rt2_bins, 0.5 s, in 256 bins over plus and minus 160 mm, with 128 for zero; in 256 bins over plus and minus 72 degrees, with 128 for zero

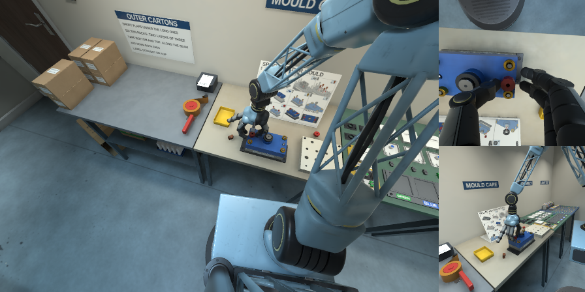R 530 125 88, 0 0 -100, 16 99 0, 37, tips 0 -34 177, 30 26 178, 0 26 178, -30 124 157. Base. Camera 8 213 788, 51 7 -86, 14 -99 0

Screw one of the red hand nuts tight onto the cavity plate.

0 142 119 130 128 128 152 202 128 128 128 128 128 128 128 128 128 128 128 128 128 128 128
